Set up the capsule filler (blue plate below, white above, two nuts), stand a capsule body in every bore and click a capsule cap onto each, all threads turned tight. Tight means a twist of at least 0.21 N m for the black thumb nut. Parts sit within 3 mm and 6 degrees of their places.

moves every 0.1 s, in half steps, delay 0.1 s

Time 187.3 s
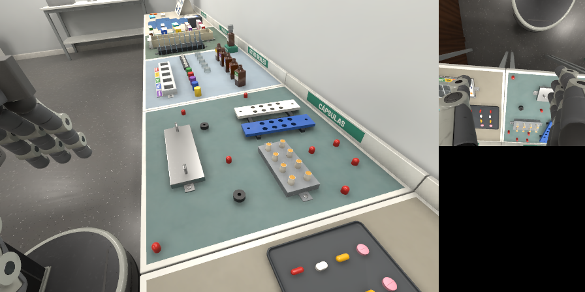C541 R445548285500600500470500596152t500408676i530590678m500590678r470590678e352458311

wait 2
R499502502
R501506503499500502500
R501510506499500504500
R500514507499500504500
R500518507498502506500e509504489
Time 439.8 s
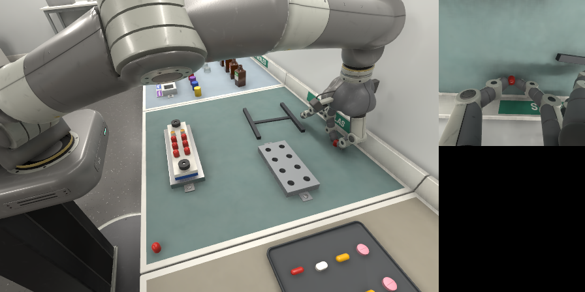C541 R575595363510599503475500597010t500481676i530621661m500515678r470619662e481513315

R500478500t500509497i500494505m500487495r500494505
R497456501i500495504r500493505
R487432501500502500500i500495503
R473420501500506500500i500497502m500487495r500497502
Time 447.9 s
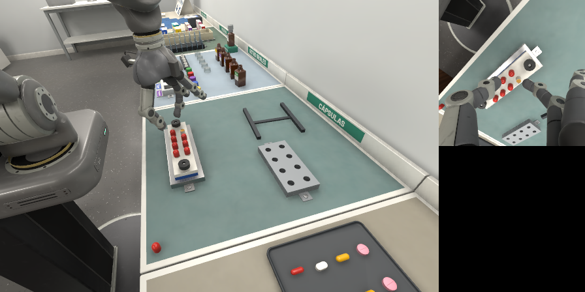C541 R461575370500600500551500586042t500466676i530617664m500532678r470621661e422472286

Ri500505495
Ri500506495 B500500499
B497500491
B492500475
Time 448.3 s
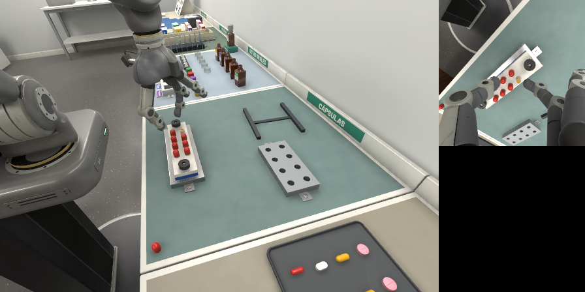C541 R461575370500600500551500586044t500465676i530616664m500533678r470625657e422472286

R499498497i500505496 B487500458
Ri500505496 B484501445
Ri500505496 B482501437
Ri500504496 B481501435
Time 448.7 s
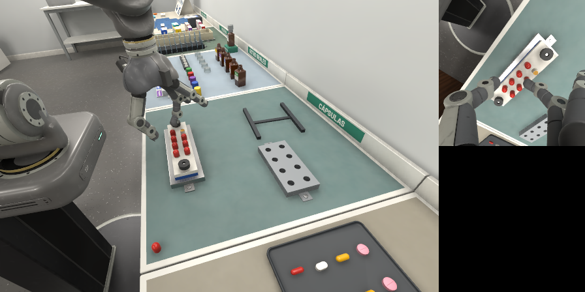C541 R460575359500600500560500580044t500465676i530620661m500533678r470625657e411472280

Ri500503497 B481501439
B484501446
B488501459
B493500476
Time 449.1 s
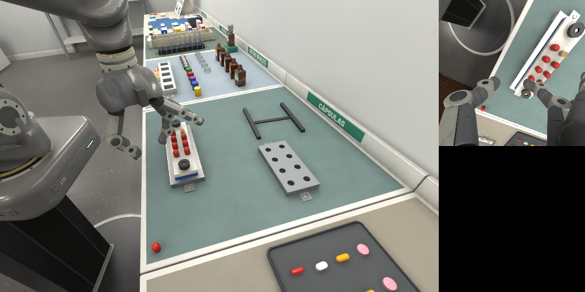C541 R455575342500600500574500567044t500465676i530624657m500533678r470625657e392472274

hold
hold
R507502478500494500500 B500500500
R512504453500488500500
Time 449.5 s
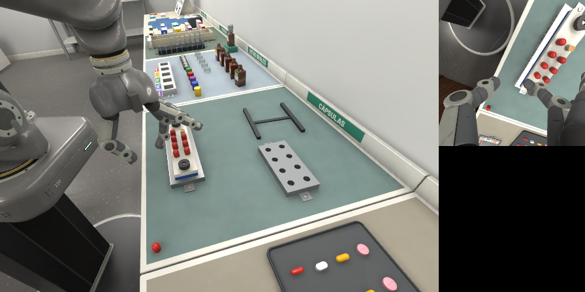C541 R454575338500600500577500564044t500465676i530624657m500533678r470625657e388472273

R517506432500484500500
R521508418500482500500
R523508412500480500500
R522508409498478499500
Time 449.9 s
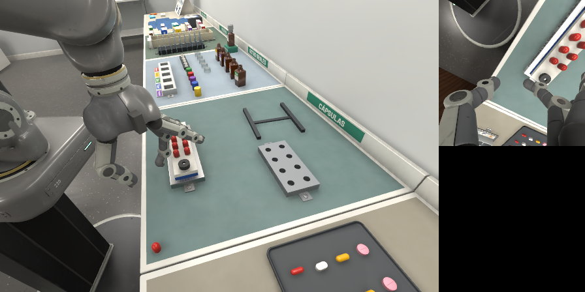C541 R458577322500600501568499573044t500465676i530624657m500533678r470625657e382477267

R524508410497478501500
R523512412497480501500
R521526418498482499500
R517540432498484499500
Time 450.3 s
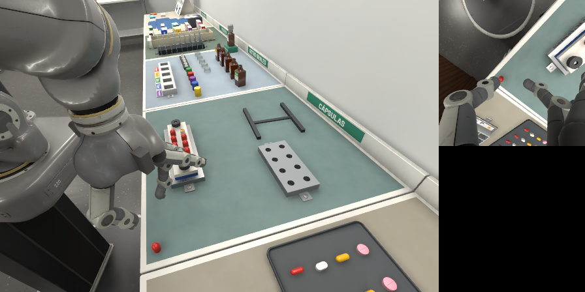C541 R463579302500600501555499584044t500465676i530624657m500533678r470625657e377481263

R512544460498490499500
R506540484
R502524497497498498500
R500508500
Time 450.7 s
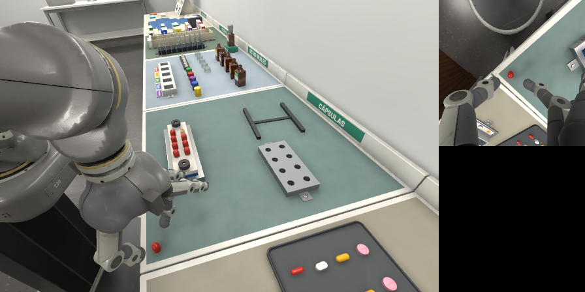C541 R465588294500600501549499587044t500465676i530624657m500533678r470625657e378485259

hold
hold
R498510499t500505500m500495500e504508493
R498520499t500513500m500488500e508512491
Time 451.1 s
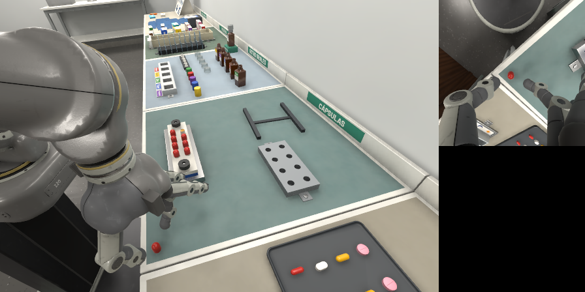C541 R465589294501600500549500587044t500465676i530624657m500533678r470625657e379485259

R500524500m500488500
R500522500t500513500m500487500
R500518500t500502499m500497499
R500512500t500505498i500497503m500492497r500497502
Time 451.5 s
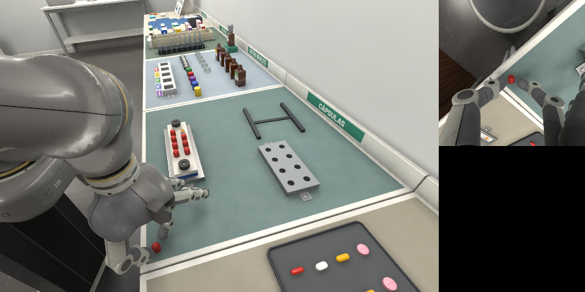C541 R464594294500600500549500587017t500478676i530624657m500519678r470625657e380487257

Rt500502500i500501500m500499500r500499500
Rt500505499i500498501m500494499r500499501
Rt500507498i500496503m500491497r500495504
Rt500509497i500492507m500487495r500492506
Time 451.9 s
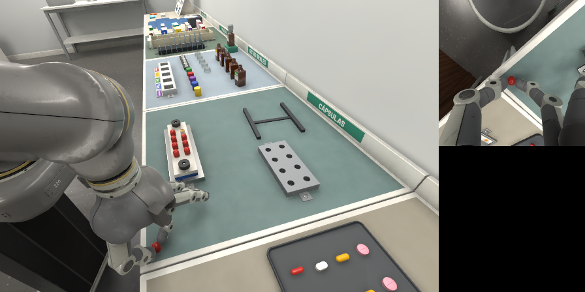C541 R465595294501600500549500587011t500481675i530622660m500515677r470623658e381487257

Ri500493506r500492506
R500496500i500494504r500492506
R500478500t500508497i500495504m500488495r500492505
R499454502i500497502r500492505
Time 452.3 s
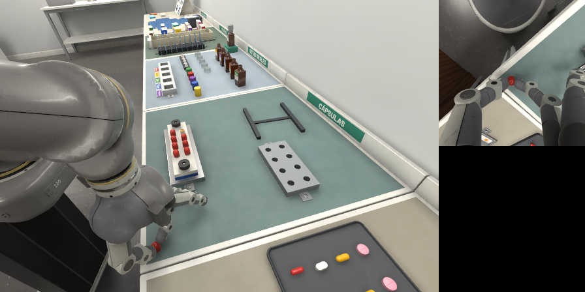C541 R464594294501600500549500587008t500482675i530610669m500514677r470613666e381487257

R499432512r500492505e481480518
R503422528r500492504e488478521
R503448560501500503500i500498501r500492504e514478519
R504480592r500493504e542482516
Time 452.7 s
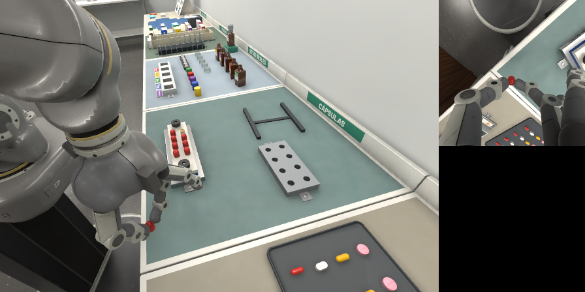C541 R465581297501600500549500587008t500482675i530608670m500514677r470605671e377483261

R505498604i500497502e557486516
R503500603i500496502r500496503e560486518
R503500603r500496502e562486522
R505500604e566486527
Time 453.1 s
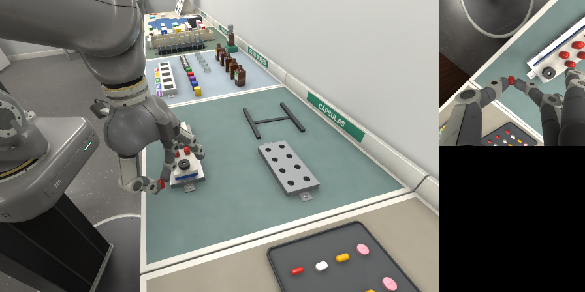C541 R465579318500600499549501587008t500482675i530605672m500514677r470598675e388479265

R504500606i500497501e569486534
R503500603i500496502m500488496e570486539
R503500603e569486544
R505500604i500496502e569488551
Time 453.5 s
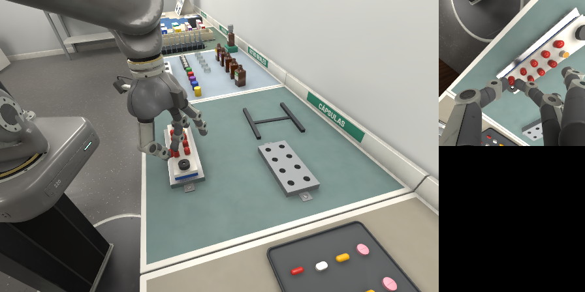C541 R466579344499600499549501587008t500482675i530600674m500514677r470595676e404475274

R505500604e566490556
R506500600e562492558
R503500582e549496549
R503500557i500498500m500488495e533498534
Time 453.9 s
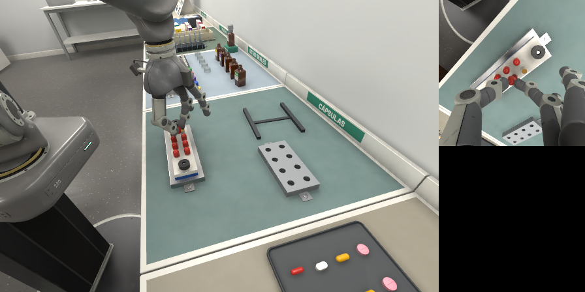C541 R467579367499600499549501587008t500482675i530597676m500514677r470595676e419472287

R503500528e516500516
Re504502501
R500500500
hold
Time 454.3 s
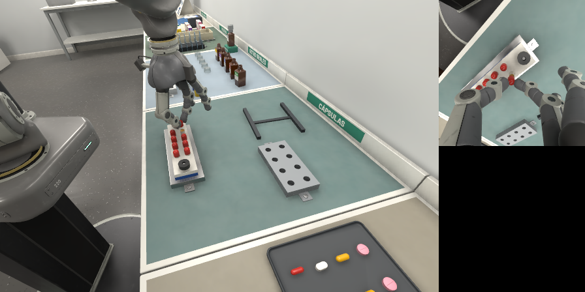C541 R468579372500600500549501587008t500482675i530595676m500514677r470595676e424471293

hold
R503504499
R503510499
R503516499
R500516500
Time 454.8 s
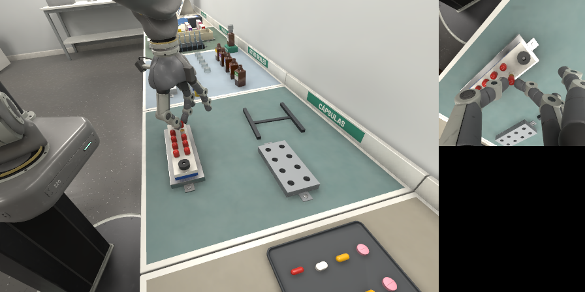C541 R468580372500600500549500587008t500482675i530595676m500514677r470595676e424472292

R500514500
R500514500
R500512500
R500510500
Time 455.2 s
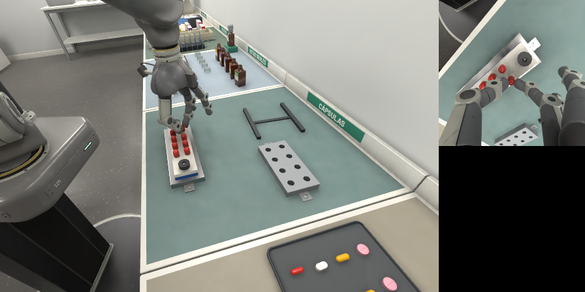C541 R468583372500600500549500587008t500482675i530595676m500514677r470595676e426473293

R500508500
hold
hold
hold
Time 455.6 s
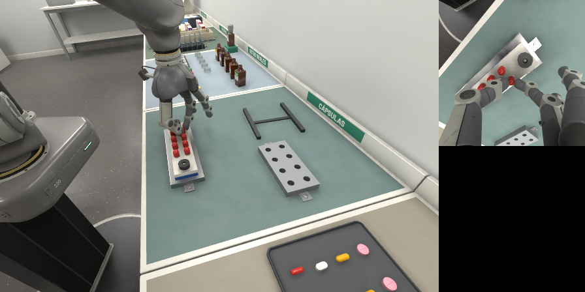C541 R468585372500600500549500587008t500482675i530595676m500514677r470595676e427473293

Rt500504499m500494498
R500498500t500500499m500499500
R500496500t500498500m500501500
R500494500t500497500m500503500
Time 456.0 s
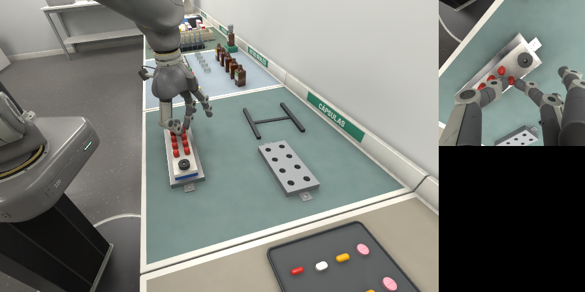C541 R468585372500600500549500587009t500482675i530595676m500514677r470595676e427473293

R498486499t500496500m500504500
R497480501t500495500i500509496m500506500r500509496
R497486501i500516492m500506500r500517491
Ri500517491r500517490
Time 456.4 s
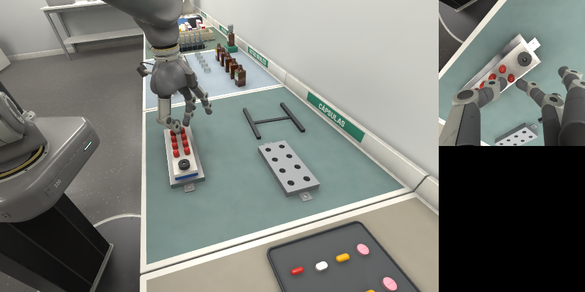C541 R468582372500600500549500587017t500478675i530596675m500518678r470596675e425472293

Ri500516489r500516489
Rt500499501i500514489r500514489
Rt500503501i500512490m500497501r500512491
Rm500496500
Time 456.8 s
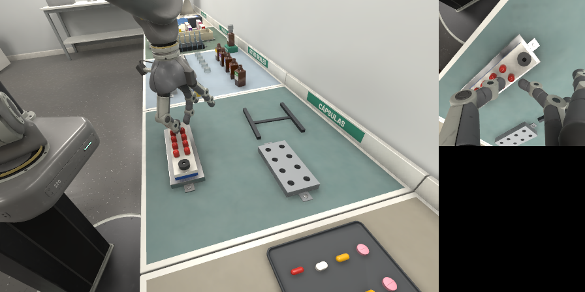C541 R468581372500600500549500587024t500475675i530617663m500522678r470617663e425472293

R500502500t500505500i500504497m500496500
Rt500506500m500495500
R498502499t500506500m500495500
R498502499t500505500m500495500
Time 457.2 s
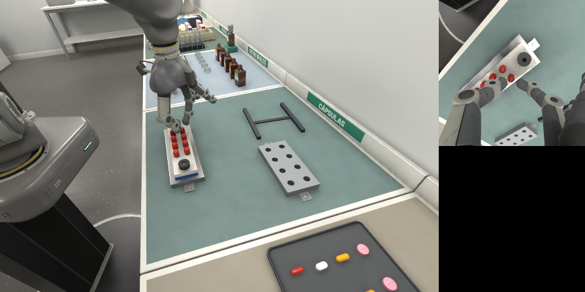C541 R468582372500600500549500587017t500479676i530625656m500519678r470625657e425472293

R500502500t500505500m500495500
Rt500505500m500495500
R500502500t500505500m500495500
R500506500t500505500m500495500
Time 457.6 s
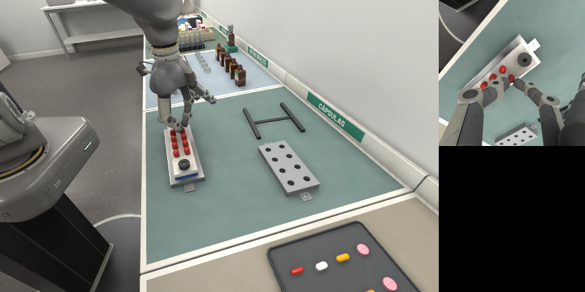C541 R468582372500600500549500587004t500485676i530625657m500512678r470625657e425472293

R500512500t500503499i500499501m500495498
R500516500t500505498i500496503m500493497r500498502
R498520499t500504498i500496504r500497502
R498520499500500500500i500495504r500497503
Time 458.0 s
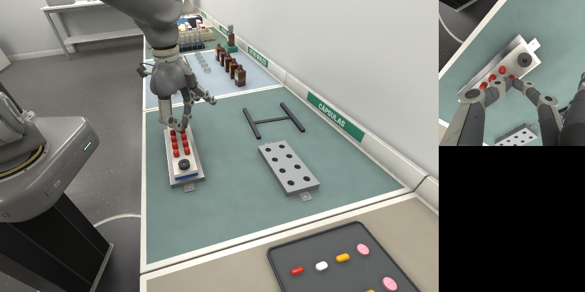C541 R468583372500600500549500587000t500488676i530624658m500510678r470624657e426472293

Ri500496503
R500516500r500496503
Rr500498502
hold
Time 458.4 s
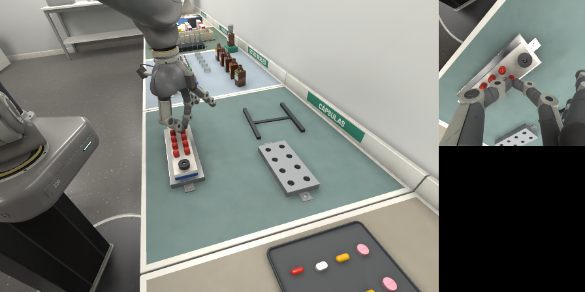C541 R468584372500600500549500587000t500489675i530618662m500510677r470621661e426472293

R498514499t500503499m500495498r500499501
R498506499t500501500m500498500r500499501
R500498500t500499500m500501500e501502496
R500490500t500498500m500502500e499502494
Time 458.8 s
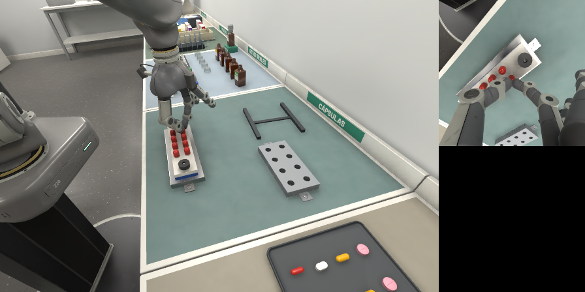C541 R468584372500600500549500587000t500489675i530618662m500510677r470619662e426472293

R499484497t500496500m500503500
R502480487500502500500t500492500i500502499m500507500r500501499
R504480472500504500500t500484501i500504497m500515501r500503497
R508488448500506500500t500485501i500505496m500515501r500505496
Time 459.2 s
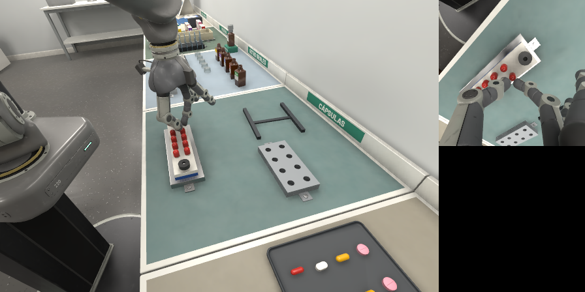C541 R468581372500600500549500587003t500486675i530618662m500513677r470619662e424472292

R512496428500510500500
R514500418500510500500t500494500i500503497
R515500419500510500500r500505496e460508459
R514500421499510502500e462510463
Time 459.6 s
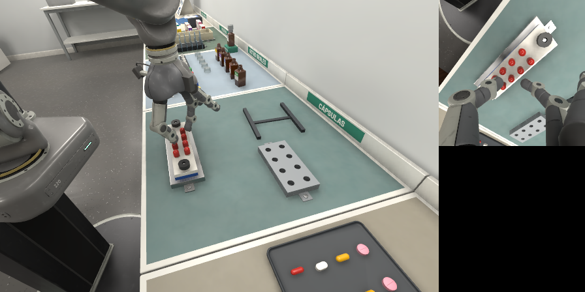C541 R470579356500600501555499584034t500471676i530623658m500528678r470621660e414472283

R512502424497510501500r500502498e465508470
R509510443498508499500r500501499e477504480
R506520466e492504490
R502524482497502501500e505504496
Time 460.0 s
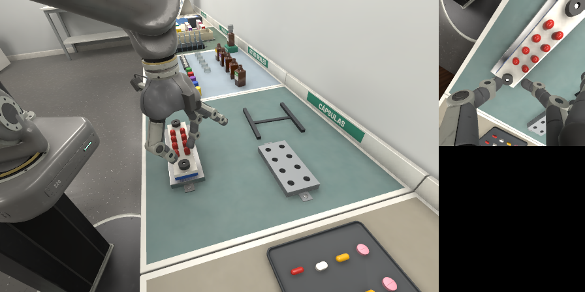C541 R473579340500600501561499580036t500469676i530624657m500528678r470624657e407474276

R502522494e510504499
R500522500e511504502
R499520502e509504501
R500510500e504502501
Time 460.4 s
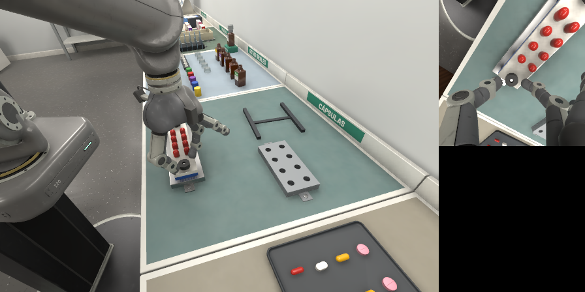C541 R473585338500600500561500579036t500469676i530624657m500528678r470625657e409475275

Re501500498
R500500500
hold
Rt500504500m500495500
R500500500500506500500t500512500m500488500
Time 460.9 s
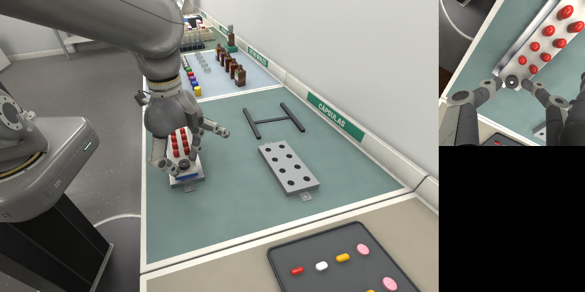C541 R473586338500600500561500579036t500469676i530624657m500528678r470625657e409476275

R500500500500512500500t500509498i500498502m500487496r500498502
R500500500500518500500t500502500i500501500m500497500r500500499
R500500500500528500500t500509497i500499502m500485495r500498501
R500500500500542500500t500522491i500493506m500466484r500496503
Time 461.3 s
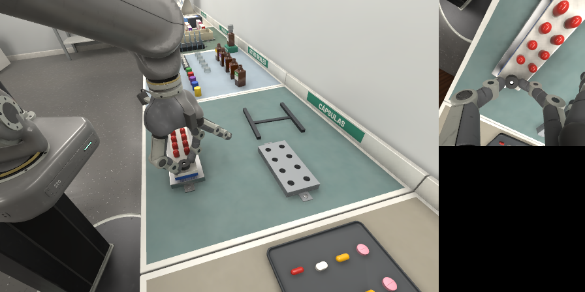C541 R473586338500600500568500574024t500475676i530624658m500522678r470624658e409475276

R500502500500556500500t500534483m500451470r500495504
R499502502501562498500t500532485i500490508m500454473r500494504
R498502503501564498500t500534483i500494504m500452471r500495504
R498502506502564501500i500496503m500453471r500497502e497486519
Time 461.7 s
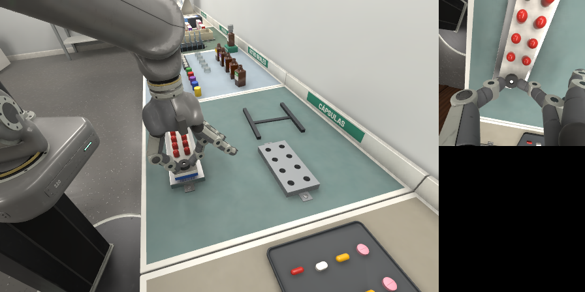C541 R474586337500600499588500547019t500476675i530615665m500519677r470614666e408471280

R499502504502562501500i500498501r500499500
R500500500500554500500r500499500
R500500500500544500500r500496502
R501500503500532500500i500497502r500493504
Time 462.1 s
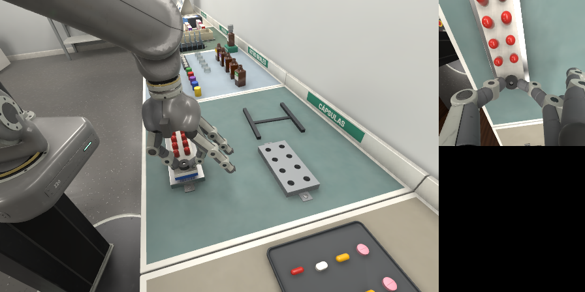C541 R473587338500600500600500498019t500477675i530608670m500519677r470608670e406468285

R500500500500522500500i500495503r500492504
R502500501500518500500e502500501
R500500500500498500500r500495502e500500500
Ri500498501r500495502e501498503
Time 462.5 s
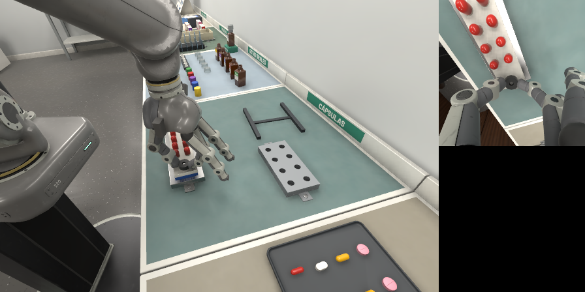C541 R473587338501600500598499481019t500477675i530604673m500519677r470600674e406467287

hold
Ri500498501
hold
Rt500527488i500498501m500460479
Rt500511496i500499500m500483494
Rt500499500i500501500m500500501
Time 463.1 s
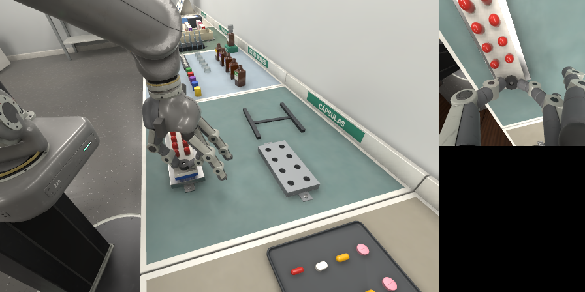C541 R473587338501600500599499486019t500477675i530601674m500519677r470595676e405466287

R500500500501504503500t500498500i500502499m500501500
R500498500t500497500m500503500
R500494500t500497500m500503499
R500486500t500492500i500510493m500509500r500513493
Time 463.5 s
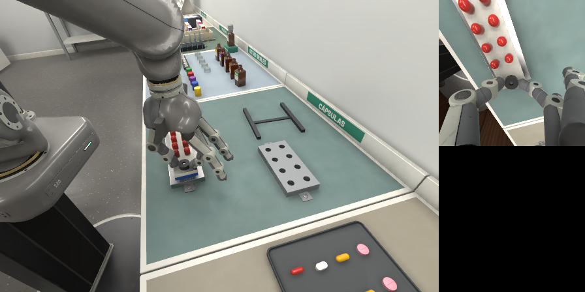C541 R473586338499600500599501484026t500473676i530602673m500523678r470595676e406466287

R502472501t500494500i500514491r500517491
R503458502t500496500i500515490m500506500r500517490
R512442511i500513490m500502500r500515490
R525430524i500509493r500513490e496494514
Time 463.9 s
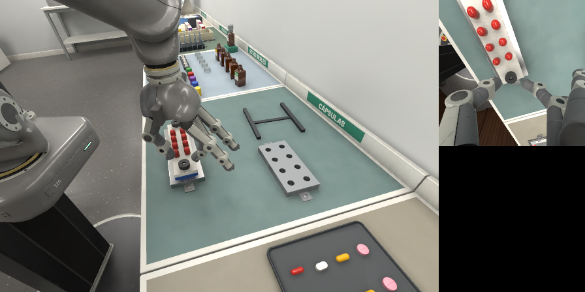C541 R474579339500600500599500484039t500468676i530617664m500530678r470612667e402465288

R537430534r500510492e514494519
R544436542i500505496e527494528
R548440544e534494532
R546444543e533498529
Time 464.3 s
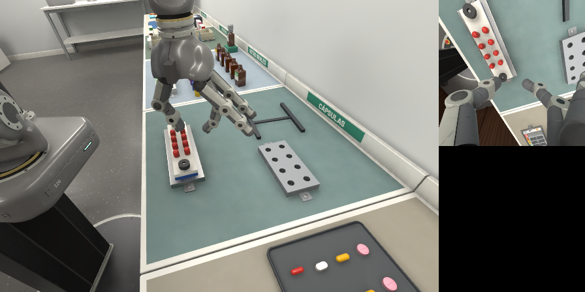C541 R483563346500600500599500484040t500468676i530624657m500530678r470624658e404463293

R536454533i500501499r500501499
R526468522i500502498
R514482512
hold
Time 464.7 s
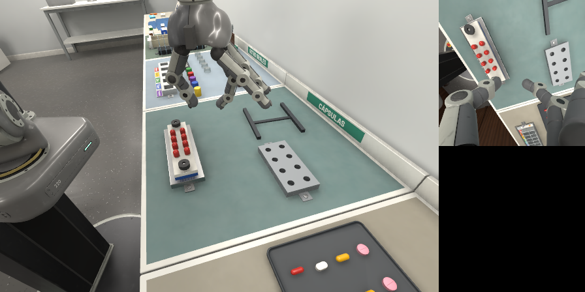C541 R489555353499600500599501484040t500468676i530623659m500530678r470624657e411463298

hold
hold
hold
hold
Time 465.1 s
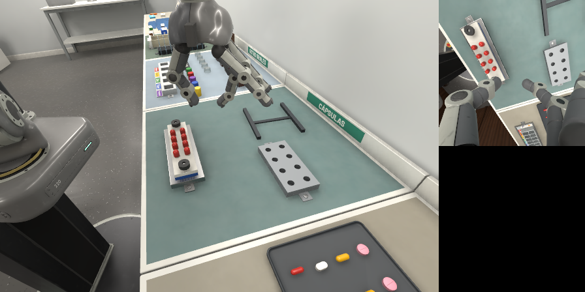C541 R490554353499600500599501484040t500468676i530623659m500530678r470625657e411463299

R500500500
hold
hold
hold
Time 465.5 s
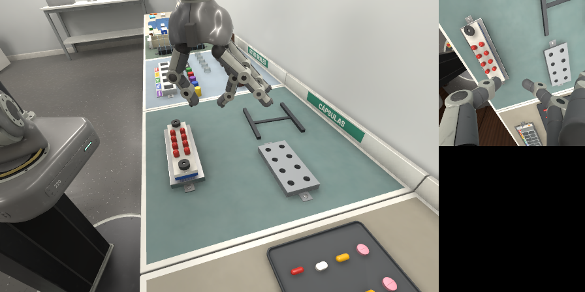C541 R490554353499600500599501484040t500468676i530623659m500530678r470625657e411463299

hold
hold
hold
hold
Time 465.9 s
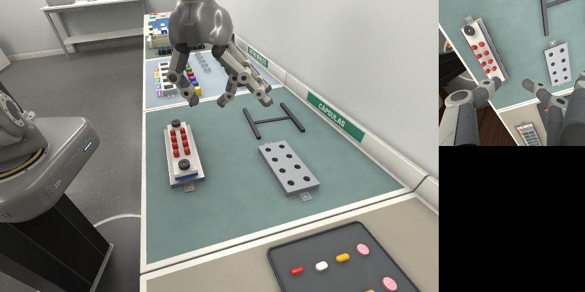C541 R490554353499600500599501484040t500468676i530623659m500530678r470625657e411463299

done
